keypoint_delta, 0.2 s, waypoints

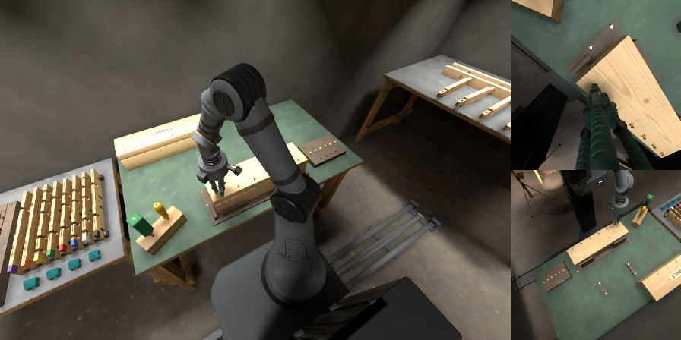R -145 703 450, 0 100 0, -49 0 87, 20. Base. Camera 866, 0 78 62, 100 0 0

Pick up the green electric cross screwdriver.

R483479490523501467479501534 B500500500
